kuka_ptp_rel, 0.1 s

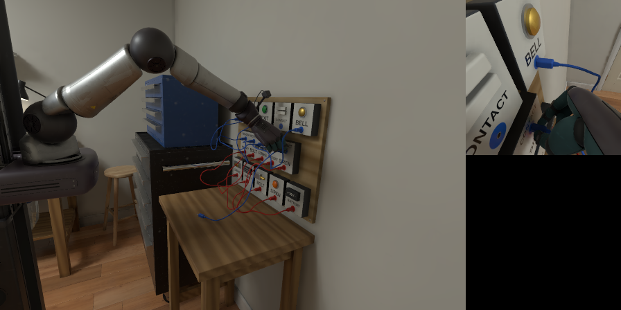R joints 36 59 58 76 81 -62 -30, 751 -134 291, 64 12 -76, 1 -99 -14, 0, tips 14 37 124, 16 58 125, 7 45 63, -11 43 56, -22 42 51. Torso joints 729. Base. Camera 201 -785 456, 46 86 -23, 89 -46 4

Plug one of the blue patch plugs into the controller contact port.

PTP_REL {A1 0.26, A2 -0.40, A3 0.01, A4 0.41, A5 0.41, A6 -0.58, A7 0.00}
GRIP(0.5)
SET_thumb({thumb_x -0.6, thumb_y -5.9, thumb_z 3.5})
SET_index({index_x -1.0, index_y 6.3, index_z 4.1})
